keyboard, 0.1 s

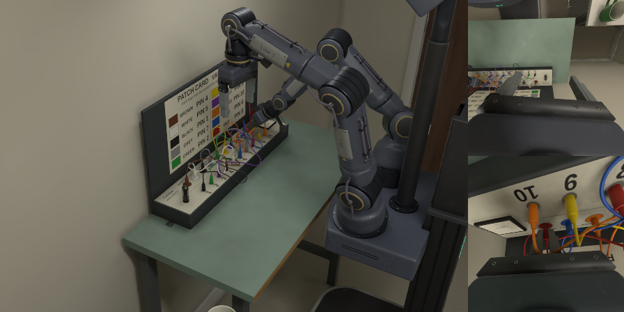R 70 1024 1845, -51 74 45, -66 0 -75, 11. L 10 646 1279, -1 100 0, -61 -1 -79, 100. Base. Camera 1110, 0 53 85, 100 0 0

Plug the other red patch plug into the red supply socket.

R> f1 x11
